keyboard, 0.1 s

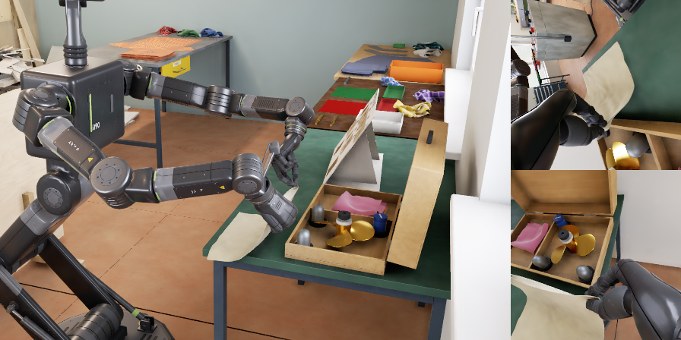R 64 626 1297, -12 67 73, 87 43 -25, 0, tips 15 37 125, 25 47 125, 8 48 126, -10 43 56, -22 42 51. L 125 629 1536, 41 71 -58, 91 -27 31, 0, tips 15 -43 125, 26 -49 125, 8 -50 126, -10 -43 56, -22 -42 51. Base. Camera 1556, 1 36 93, 100 -2 0

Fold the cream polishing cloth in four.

R> a1 e1 L> a1
